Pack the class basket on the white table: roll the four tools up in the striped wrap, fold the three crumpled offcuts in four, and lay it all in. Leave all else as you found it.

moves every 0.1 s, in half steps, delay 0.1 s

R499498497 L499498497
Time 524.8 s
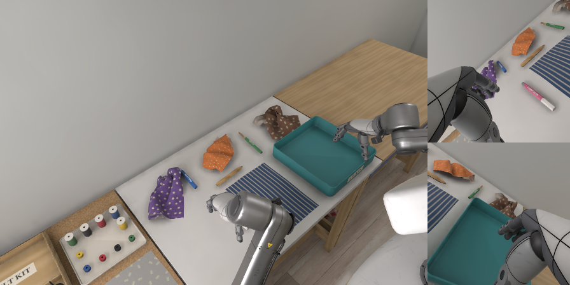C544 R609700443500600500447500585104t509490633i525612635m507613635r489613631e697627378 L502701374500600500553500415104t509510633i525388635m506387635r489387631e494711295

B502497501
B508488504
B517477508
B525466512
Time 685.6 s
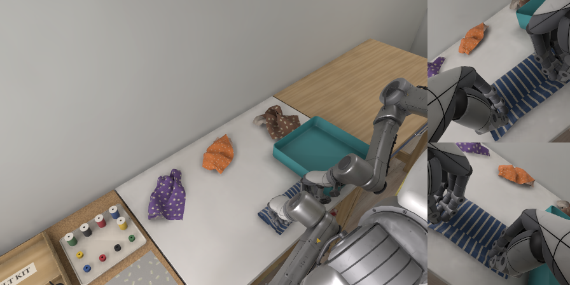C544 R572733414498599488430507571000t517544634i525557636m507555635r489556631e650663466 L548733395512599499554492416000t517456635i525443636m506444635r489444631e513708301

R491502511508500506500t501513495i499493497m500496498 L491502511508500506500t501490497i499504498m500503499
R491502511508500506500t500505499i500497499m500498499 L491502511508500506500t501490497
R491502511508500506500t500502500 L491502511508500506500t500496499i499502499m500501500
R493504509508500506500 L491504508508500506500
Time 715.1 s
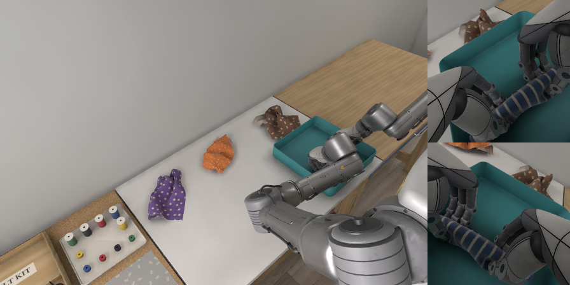C544 R614734465502595468431524568012t516536633i525567635m507563633r489560631e695620464 L595735450531595490550475417007t516463634i525436635m506445635r489439631e527684373

R498508503479500481500t500504499i500497500m500502502 L493504505480500484500
R498510503479500481500t500505499m500501502 L495504506478500483500
R496510505476500481500t500507498i499496499r500502501e420470531 L495504506478500483500
R498512506476500481500t500507498e414470528 L493504505480500484500t500495499
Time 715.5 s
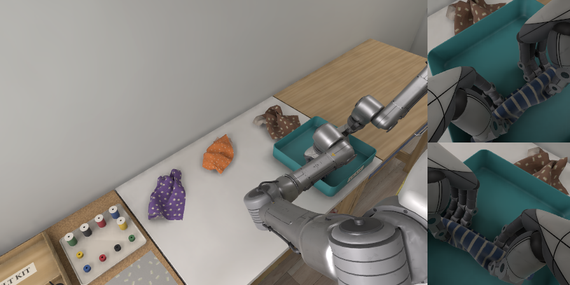C544 R613734466515587452435545562009t516537634i525564635m506561632r489558630e681613470 L595735451543586473545453424007t516465634i525437634m506447634r489439631e528682374

R499512504478500480500t500507498m500502502r500502501e408472526 L492502507480500484500t500494499i500501500e495476519
R500512503481500482500t500507498m500503503e413478520 L494502508481500485500t501493498m500499500e491468524
R500512503482500484500t500507498e429490515 L495502506484500488500t501492498i499502500m501500500r500501500e495474519
R503510500487500487500t501508498e454504510 L498500503489500491500t501492498m500501500e497482513
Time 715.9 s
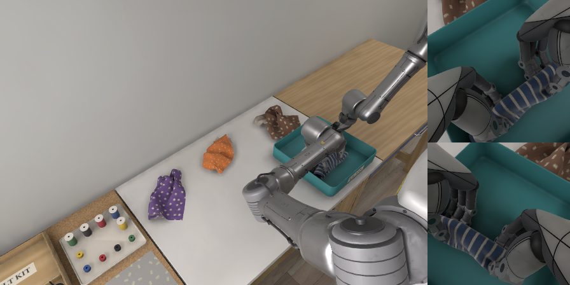C544 R612735468523579443441558556007t516537634i524563634m506559631r489555629e666607474 L594736452551578463540441430005t516463634i525438634m506446634r489439631e527677378

R502508494492500494500t500507498i500499500e478510505 L500500500494500495500t500495499e497484510
R503508492495500496500t500507498e490512503 Lt500497499i500499500m500501500e498490506
Rt500507498m500504503e493510502 L500498497
Rt500507498 Lt500496499
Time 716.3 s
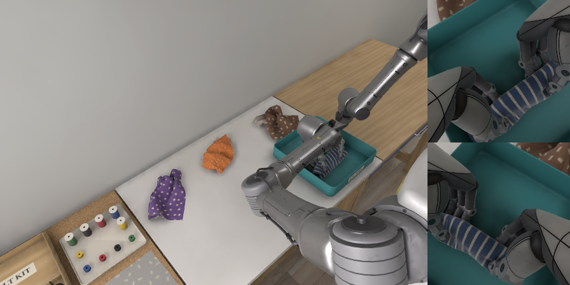C544 R612735468526576440442562554007t516537634i524563634m506558631r489555629e663607474 L594736452553575461538438432006t516463634i524437634m507446634r489440631e526675379

Rt500507498
Rt500507498
Rt500507498 Lt500496499
R505508494500500500500t500503499i500502500m500507503r500509503 Lt500500499i501497501m500495501r500496500
R504506495t499494500i501509501m500513504r500512503e510516500 L499498502502500501500t499506500i501491501m500486501r500489500
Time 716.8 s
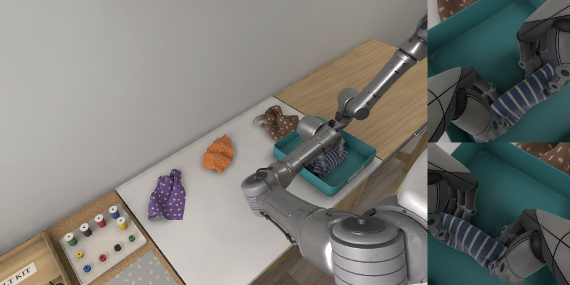C544 R612735468526576440442562554008t516537634i524563634m506559631r489555629e663607474 L594735452553575461539438432006t516463634i524437635m507446634r489439631e526675380

R502506497500500503500t498489500i501513501m500512503r500517502e516520500 L498498503503500502500t498511500i501488501m500484500r500490500
R501506498502500504500t498488501i501512501m500514504r500516502e520518498 L498498503503500502500t498510500i500490500m500481500r500489500
R500506500503500502500i500510501m501517504r500517503e520520498 L496496505504500501500m500489500r500492500
R497504500505500504500i500511501m501515503r500513502e520518498 L493494505506500502500m500492501
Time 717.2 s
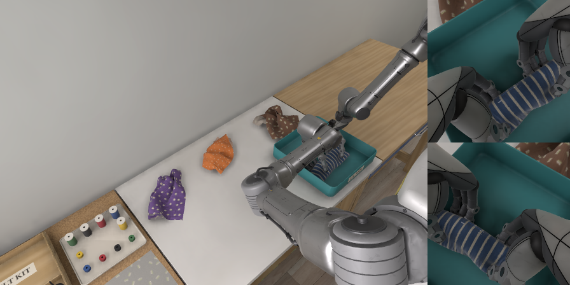C544 R611735468525577442441560555025t515527634i525569634m506566633r489570630e668610474 L593735453552577462539439431030t515473634i525425635m507430634r489428631e526675380

R495502503i500512502m501517504e514514498 L491496505505500504500m500494501r500495501
R495504503502500504500i501511502m500516504r500507501e511516499 L493498505505500504500m500496501
R494504501505500504500t500501500i500502501m500515504 L493498505505500504500
R497502500505500504500t500499500i500498500m500515504r500501500 L493496505505500504500t500502501i500498500m500495501r500495500
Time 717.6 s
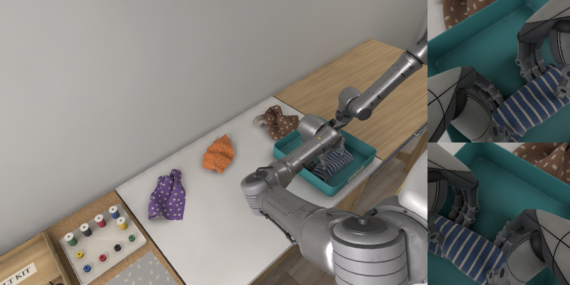C544 R610734470522580444440556557040t514525634i525581636m507580635r489580632e671611473 L592735455549580465541444428035t514475634i525424635m507423635r489423631e525674380

R497502500505500504500t499496500i500500499m500509501r500502500 L495496503505498504500t499506500i500494500m500492500r500491500
R496500502506500505500t499492499i500505499m500513500r500507500 L495496503506500505500t499509500i500491500m499487500r500490500
R495498503508500506500t499491500i500507500m500516500r500508500 L495496503508500506500t499508500i500492500m499487500r500492500
R495498503507500508500m500515500 L495496503508500506500m499489500r500493500
